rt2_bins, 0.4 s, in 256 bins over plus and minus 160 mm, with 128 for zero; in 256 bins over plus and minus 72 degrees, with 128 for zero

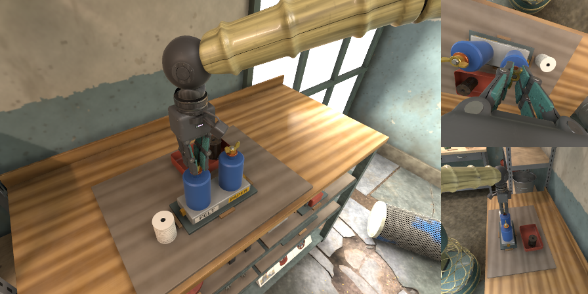R 644 179 200, 0 0 -100, -24 97 0, 15. Camera 247 271 593, 71 -27 -65, -35 -94 1

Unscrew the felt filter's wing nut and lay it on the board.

0 128 128 128 128 128 217 235
